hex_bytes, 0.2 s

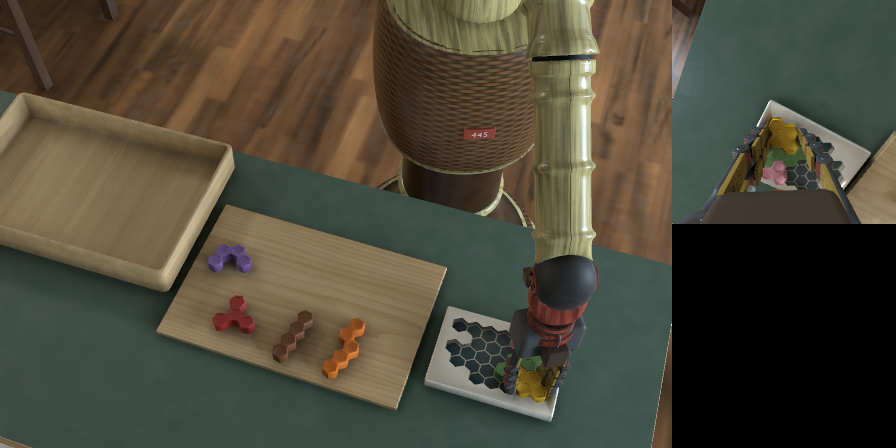R 277 1306 695, -1 100 1, -98 0 -20, 46. Camera 1350, -1 80 61, 100 1 0

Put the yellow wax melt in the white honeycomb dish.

800800800800800800892
